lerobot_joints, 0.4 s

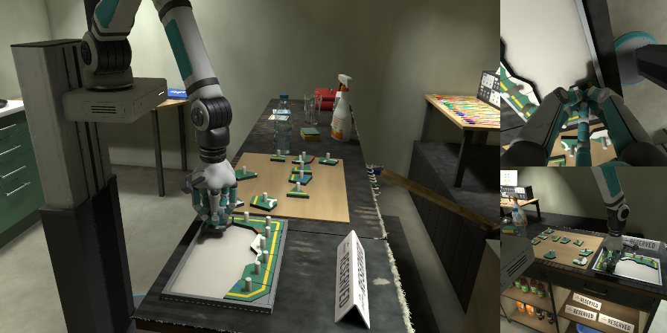R joints 40 41 109 0 30 -143, 441 -323 54, 0 0 -100, -22 97 0, 7, tips 0 -11 147, 11 -3 147, 7 9 147, -7 10 147, -11 -4 147. Torso joints 911. Base. Camera 614 -1094 505, -11 92 -38, 99 12 0
{"j1.pos": 40.4, "j2.pos": 41.4, "j3.pos": 108.6, "j4.pos": 0.1, "j5.pos": 30.0, "j6.pos": -143.3, "grip.pos": 5, "thumb_x.pos": 0.0, "thumb_y.pos": -10.9, "thumb_z.pos": 146.7, "index_x.pos": 10.9, "index_y.pos": -3.5, "index_z.pos": 146.8, "middle_x.pos": 7.1, "middle_y.pos": 9.4, "middle_z.pos": 147.2, "ring_x.pos": -7.3, "ring_y.pos": 10.1, "ring_z.pos": 146.7, "little_x.pos": -11.3, "little_y.pos": -3.7, "little_z.pos": 146.9, "t1.pos": 910.8, "forward.pos": 0.0, "left.pos": 0.0, "turn_left.pos": 0.0}

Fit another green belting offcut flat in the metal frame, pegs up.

{"j1.pos": 40.4, "j2.pos": 42.3, "j3.pos": 108.4, "j4.pos": 0.1, "j5.pos": 29.3, "j6.pos": -143.4, "grip.pos": 0, "thumb_x.pos": 1.0, "thumb_y.pos": 0.2, "thumb_z.pos": 140.6, "index_x.pos": 0.4, "index_y.pos": -0.8, "index_z.pos": 140.7, "middle_x.pos": -2.9, "middle_y.pos": -3.5, "middle_z.pos": 137.3, "ring_x.pos": 0.7, "ring_y.pos": -1.6, "ring_z.pos": 139.0, "little_x.pos": 1.3, "little_y.pos": 0.7, "little_z.pos": 139.3, "t1.pos": 910.8, "forward.pos": 0.0, "left.pos": 0.0, "turn_left.pos": 0.0}
